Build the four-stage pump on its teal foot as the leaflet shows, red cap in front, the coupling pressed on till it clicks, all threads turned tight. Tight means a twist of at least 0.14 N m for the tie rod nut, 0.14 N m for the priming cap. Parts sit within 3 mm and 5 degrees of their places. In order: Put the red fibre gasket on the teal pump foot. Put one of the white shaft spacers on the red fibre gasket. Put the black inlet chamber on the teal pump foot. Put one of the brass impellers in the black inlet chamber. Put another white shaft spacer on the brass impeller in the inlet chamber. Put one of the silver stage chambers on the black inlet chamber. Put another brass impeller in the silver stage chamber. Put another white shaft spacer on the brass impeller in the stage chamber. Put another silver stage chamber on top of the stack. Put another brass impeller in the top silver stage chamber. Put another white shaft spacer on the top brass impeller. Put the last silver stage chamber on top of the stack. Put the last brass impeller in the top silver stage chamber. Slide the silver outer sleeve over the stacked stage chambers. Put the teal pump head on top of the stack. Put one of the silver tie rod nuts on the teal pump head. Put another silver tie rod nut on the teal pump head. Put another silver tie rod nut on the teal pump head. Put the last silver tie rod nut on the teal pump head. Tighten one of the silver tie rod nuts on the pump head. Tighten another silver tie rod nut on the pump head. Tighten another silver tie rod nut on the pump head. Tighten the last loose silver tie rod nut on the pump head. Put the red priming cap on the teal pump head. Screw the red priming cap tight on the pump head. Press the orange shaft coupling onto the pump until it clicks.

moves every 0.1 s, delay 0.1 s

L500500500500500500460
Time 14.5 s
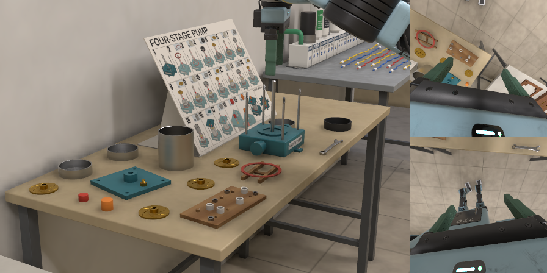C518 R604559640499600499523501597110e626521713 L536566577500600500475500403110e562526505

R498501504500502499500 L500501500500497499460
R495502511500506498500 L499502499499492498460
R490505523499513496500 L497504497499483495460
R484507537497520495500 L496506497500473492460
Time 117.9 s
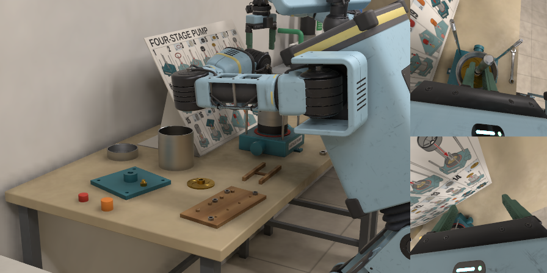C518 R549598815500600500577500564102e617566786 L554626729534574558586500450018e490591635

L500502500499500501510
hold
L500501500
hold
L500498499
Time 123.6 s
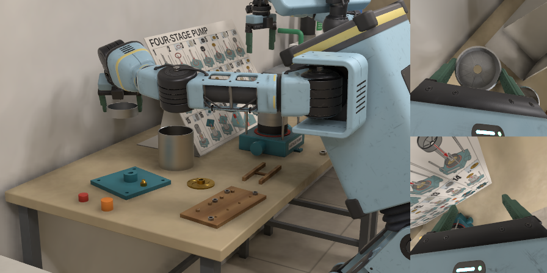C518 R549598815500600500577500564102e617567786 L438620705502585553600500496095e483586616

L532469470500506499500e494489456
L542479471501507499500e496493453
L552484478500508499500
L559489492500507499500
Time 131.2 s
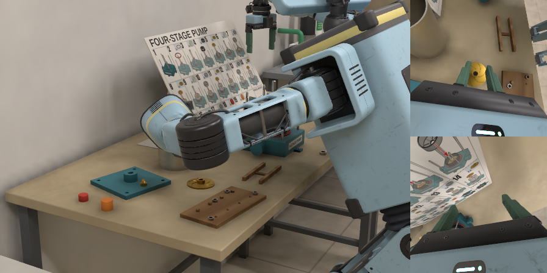C518 R549598815500600500577500564102e617566786 L497645648545574550575500433034e497598548

hold
hold
hold
hold
L500506500
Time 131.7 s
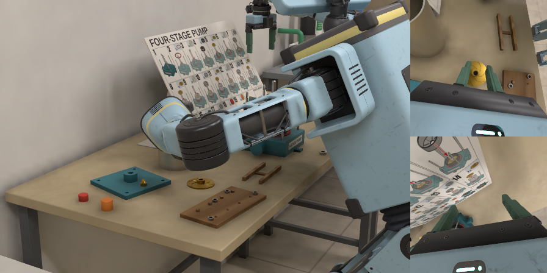C518 R549598815500600500577500564102e617566786 L497646648545574550575500433034e497598548

L500512500
L500520501
L500524501
L500520500
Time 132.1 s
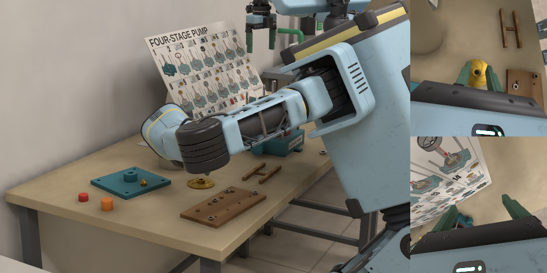C518 R549598815500600500577500564102e617566786 L497652648545574550575500433034e497600548

L500512500500500500467
L500506500
hold
hold
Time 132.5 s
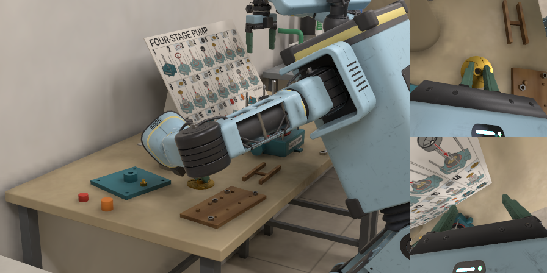C518 R549598815500600500577500564102e617566786 L497657649545574550575500433021e497602549

L500500500
L500493500
L502484503
L509474514500499500500
L518468525500498500500
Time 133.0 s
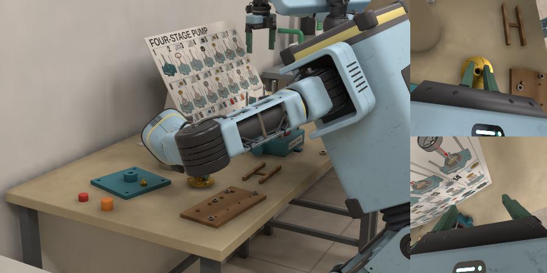C518 R549598815500600500577500564102e617566786 L497654649545574550575500433021e497602549

L526465535501497500500e486494520
L531464543501496500500e482494529
L533465545500496500500e480495538
L533464545500496500500e480493544
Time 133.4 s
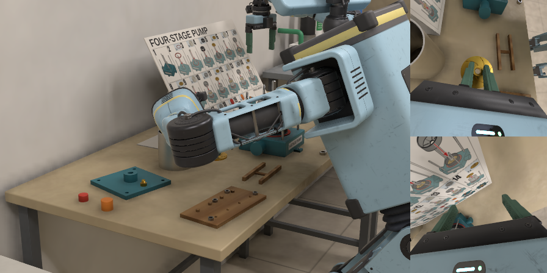C518 R549598815500600500577500564102e617567786 L508639664542574552577500437021e491599558

L533465544501496500500e482490549
L533465545501496500500e484486553
L533465545500496499500e488483558
L533465545500496499500e492480559
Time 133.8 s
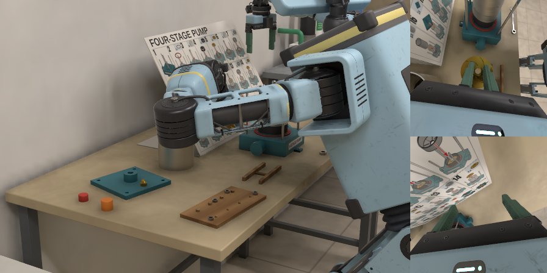C518 R549598815500600500577500564102e617567786 L523624684539574554581500441021e483595580

L533465544501496500500e497476558
L532466543501496500500
L530466542501496500500
L528470538500497500500
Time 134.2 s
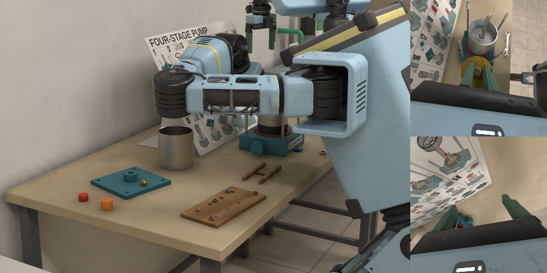C518 R549598815500600500577500564102e617567786 L537608703536574556584500446021e481585606

L520478527500498500500
L512487516501498500500
L505493507
hold
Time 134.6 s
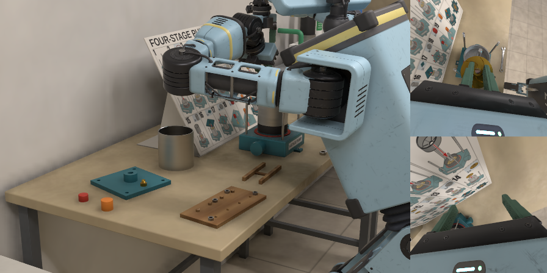C518 R549598815500600500577500564102e617567786 L547599716534574558586500449021e485577623

hold
hold
hold
L503501505
L507502513
